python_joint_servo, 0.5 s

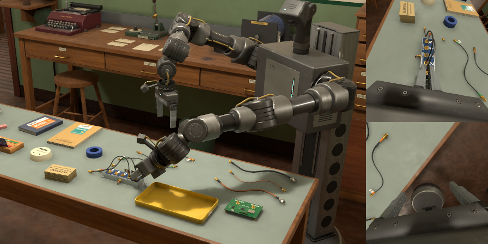R joints 115 11 -111 82 -78 27 159, 577 -124 81, 0 0 -100, 0 -100 0, 110. L joints 93 11 -116 23 -31 51 75, 818 163 37, 35 -65 -68, -88 -48 0, 7. Torso joints 551. Camera 1331 1506 849, -41 -82 -40, -90 45 2
right.servo_j([2.013, 0.193, -1.934, 1.423, -1.368, 0.468, 2.770])
right.gripper.move(0.110)
left.servo_j([1.616, 0.189, -2.020, 0.399, -0.538, 0.891, 1.317])
left.gripper.move(0.007)
torso.move(0.551)

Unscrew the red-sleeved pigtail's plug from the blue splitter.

right.servo_j([2.004, 0.196, -1.936, 1.427, -1.362, 0.460, 2.772])
left.servo_j([1.592, 0.391, -1.666, 0.997, -0.691, 0.003, 1.664])
left.gripper.move(0.000)
torso.move(0.556)
